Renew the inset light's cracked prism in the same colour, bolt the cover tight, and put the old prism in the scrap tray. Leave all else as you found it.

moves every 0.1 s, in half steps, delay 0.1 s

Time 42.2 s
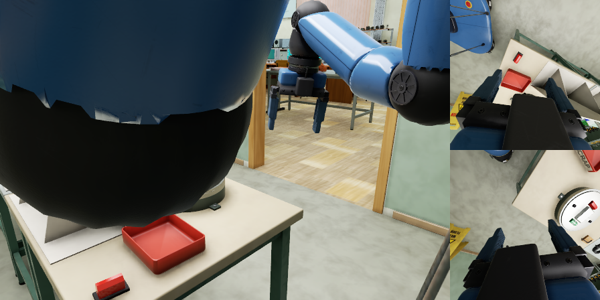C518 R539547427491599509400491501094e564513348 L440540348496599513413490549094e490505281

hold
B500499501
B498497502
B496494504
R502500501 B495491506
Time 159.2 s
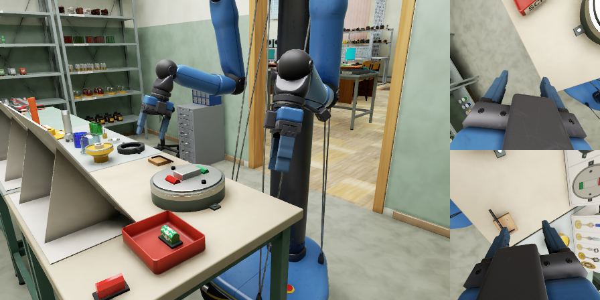C518 R433573512472593476419464453070e509535577 L528566410481592467495533594070e575537496

hold
hold
hold
hold
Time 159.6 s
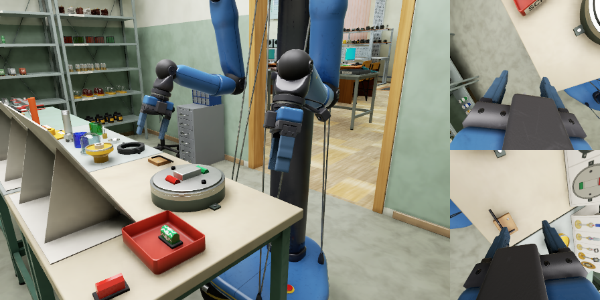C518 R433573512472593476419464453070e509535577 L528566411481592467495533594070e575537496

hold
hold
R500500500
done
